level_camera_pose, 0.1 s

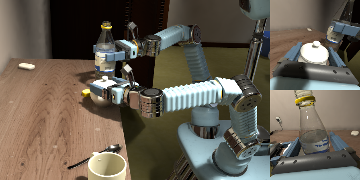R -94 390 1123, -85 2 -53, -53 0 85, 94. L -74 457 991, -69 11 72, 72 0 69, 85. Camera 1398, 3 43 90, 100 -7 0
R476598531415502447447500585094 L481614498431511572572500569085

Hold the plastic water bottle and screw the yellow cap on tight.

R475598530415502447447500585094 L481614498431510572572500569075
